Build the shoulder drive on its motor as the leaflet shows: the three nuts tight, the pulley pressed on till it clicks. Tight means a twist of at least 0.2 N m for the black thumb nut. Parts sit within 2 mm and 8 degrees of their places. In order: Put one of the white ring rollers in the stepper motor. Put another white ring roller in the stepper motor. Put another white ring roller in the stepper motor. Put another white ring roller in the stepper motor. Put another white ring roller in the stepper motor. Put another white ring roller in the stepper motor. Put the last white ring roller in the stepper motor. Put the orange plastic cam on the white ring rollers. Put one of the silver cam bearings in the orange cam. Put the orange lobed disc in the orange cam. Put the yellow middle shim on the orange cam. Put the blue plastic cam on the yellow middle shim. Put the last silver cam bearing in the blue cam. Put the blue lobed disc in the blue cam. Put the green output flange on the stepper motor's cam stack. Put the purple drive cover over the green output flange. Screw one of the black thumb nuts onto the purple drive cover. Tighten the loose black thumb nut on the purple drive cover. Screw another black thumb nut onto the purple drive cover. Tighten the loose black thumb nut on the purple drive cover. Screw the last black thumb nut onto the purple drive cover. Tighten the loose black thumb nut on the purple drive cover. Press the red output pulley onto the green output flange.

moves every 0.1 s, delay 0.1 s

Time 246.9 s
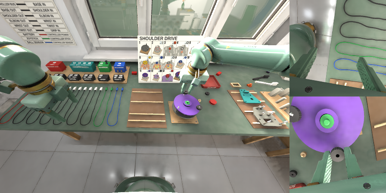C552 R556598337500600500401500511025e608531288 L427585300500600500510500599077e368535257 E500551

R500493505
R500496502
hold
R500499500
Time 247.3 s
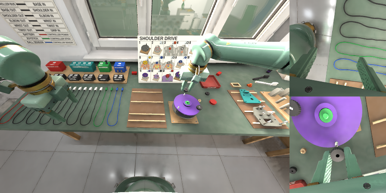C552 R556597339500600500401500511025e607530289 L427585300500600500510500599077e368535257 E500551

hold
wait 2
R500501496
R500501492
R500501492
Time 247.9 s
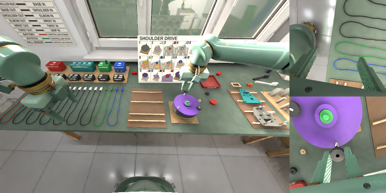C552 R556597337500600500401500511025e608531288 L427585300500600500510500599077e368535257 E500551

R500501493
R500501496499500500500
R501501499
R500502500
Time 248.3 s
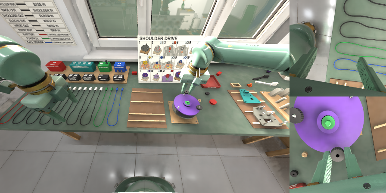C552 R556598336500600500401500511025e609531288 L427585300500600500510500599077e368535257 E500551

R500503499
R500503499
R500503499
hold
